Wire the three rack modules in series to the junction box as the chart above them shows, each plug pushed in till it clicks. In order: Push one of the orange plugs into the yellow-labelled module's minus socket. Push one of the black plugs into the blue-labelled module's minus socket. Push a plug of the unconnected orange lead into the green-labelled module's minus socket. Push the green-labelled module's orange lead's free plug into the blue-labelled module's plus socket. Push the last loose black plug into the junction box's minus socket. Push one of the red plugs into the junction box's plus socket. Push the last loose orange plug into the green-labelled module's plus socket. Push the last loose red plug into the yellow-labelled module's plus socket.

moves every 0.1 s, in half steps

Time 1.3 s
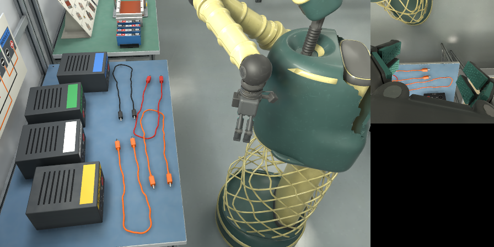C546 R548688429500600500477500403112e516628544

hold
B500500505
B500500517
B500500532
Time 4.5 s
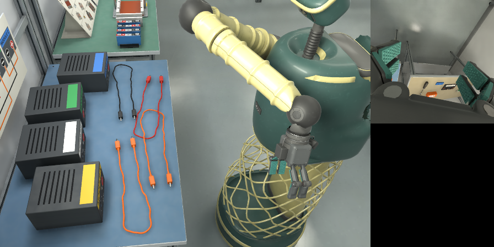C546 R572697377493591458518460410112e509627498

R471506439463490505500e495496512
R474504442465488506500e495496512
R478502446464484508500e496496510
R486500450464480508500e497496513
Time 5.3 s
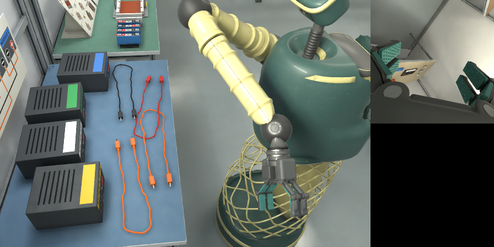C546 R566698356506559419546427450112e508626502

R492496488472464510500e490498520
R488494495475462513500e490498523
R482496502480462514500e490498523
R472496510483464517500e489496528
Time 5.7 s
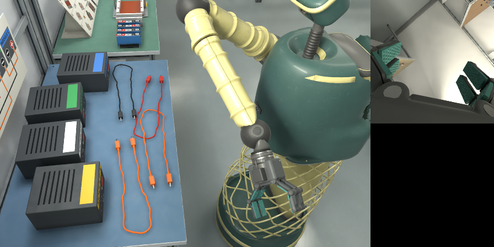C546 R563697355522547414561425475112e506624506

R464498516486466519500e490496529
R457504524490466520500e492494530
R451508528494468522500e492492530
R445514534499468526500e493492532
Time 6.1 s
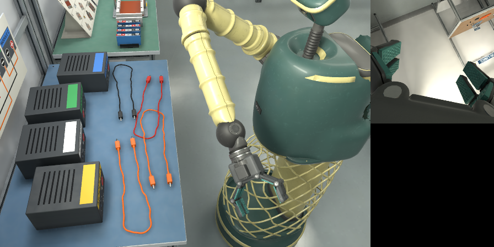C546 R553698361538545419578437501112e504624513

R439524542503470527500e495492530
R432532549507472528500e496490531
R430536555510472528500e497490530
R424540561516474527500e497490527
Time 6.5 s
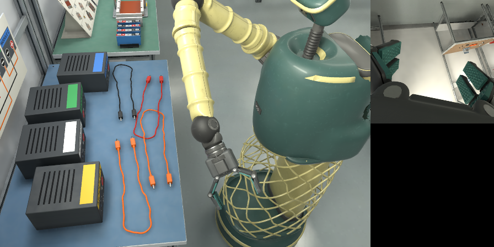C546 R540704371543556429586452515112e502623520

R420544566519476527500e497490527
R415546572520480529500e500490527
R412546575523482528500e501492525
R408542576526484528500e501492523
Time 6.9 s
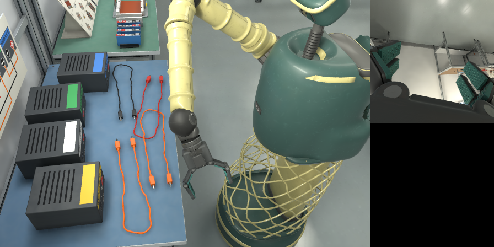C546 R521714387540573445592468524112e501622527

R407540578527486527500e501490520
R407534578527490527500e501490520
R408530579527492527500e502492518
R411526579527492524500e504492517
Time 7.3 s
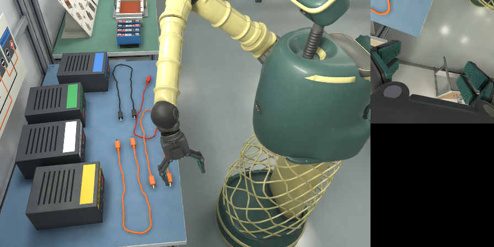C546 R498723407526590467595483528112e500621533

R414520576527494524500e504492514
R418516571525496523500e502492513
R427512567524498518500e503494511
R434508562522500517500e503494508
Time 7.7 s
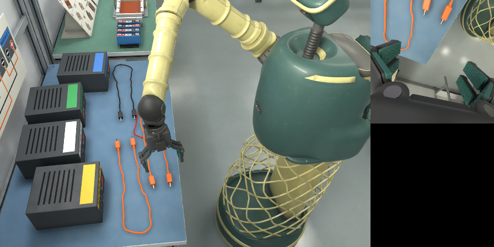C546 R482727421515597482595491528112e499620537

R440504556519500517500e502496507
R447502547516500515500e502496507
R457502542515500510500e502496504
R467500535513500509500e503496503
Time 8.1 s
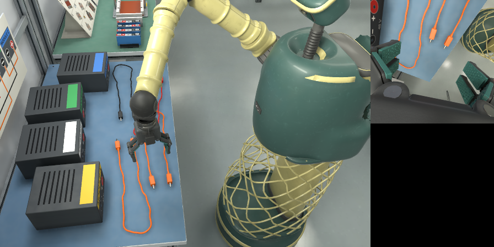C546 R469728434504600496596498528112e499620540

R475498526509500508500e501498501
R484498515506500505500e501498501
R491498508e501498499
R497500503501500501500e501500496
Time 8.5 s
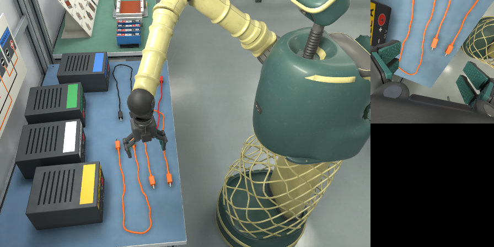C546 R465727437500600499596500528112e499619541

Re500500497
hold
hold
R501518499500500500460
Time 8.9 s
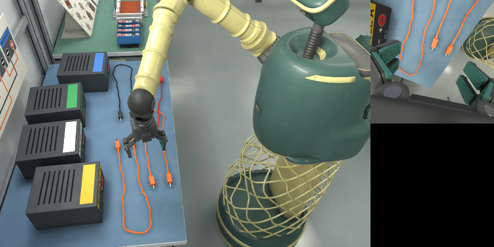C546 R465728437500600500596500528112e499619541

R501540499500500500460
R500562500500500500460
R499576499500500500460e479532481
R500584500500500500477e478538480
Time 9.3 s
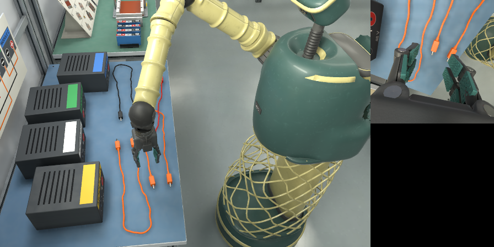C546 R465740437500600500596500528060e496624537

R501586501e479538479
R501584499e480536477
R501580499e482536476
R500564500e485530481
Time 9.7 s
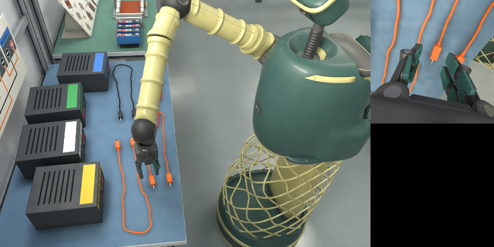C546 R465759437500600500596500528049e492633532

R500546500e491522486
R500524500e495512493
hold
hold
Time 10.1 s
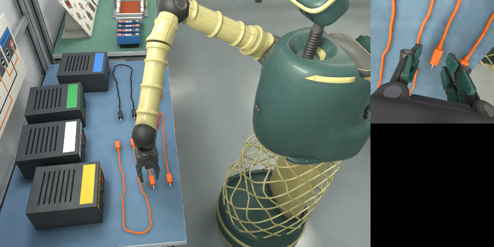C546 R465765437500600500596500528049e490636530

hold
R512520508500502500492
R519542514500504500488
R515548510500504500500
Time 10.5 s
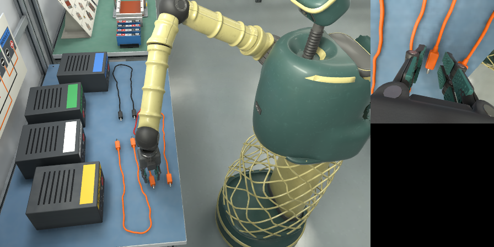C546 R468771439500600500597500526037e490637529

R504540504
R500530500
R500520500e493514496
Re494508500
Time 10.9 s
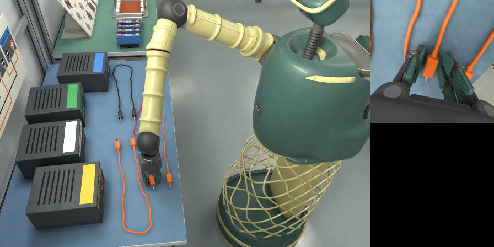C546 R468777439500600500597500525037e489640527

R500502500
hold
hold
R500498500500500500464
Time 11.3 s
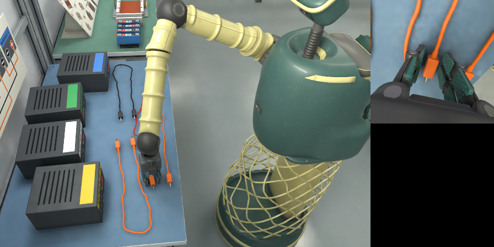C546 R468777439500600500597500525036e489640527

hold
hold
hold
R501498499
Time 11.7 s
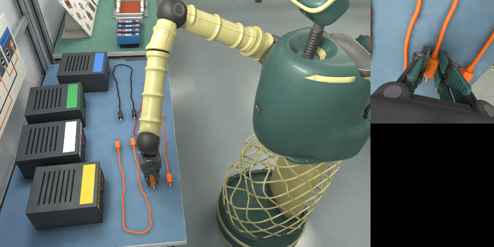C546 R468777439500600500597500525021e489640527

R501482499
R501462501
R501432501
R500418500e517460529
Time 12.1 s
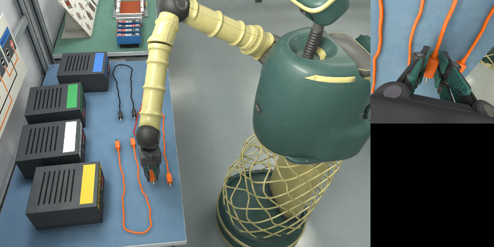C546 R468766439500600500597500525020e491635529

R500442500e510476522
R500482500
hold
hold
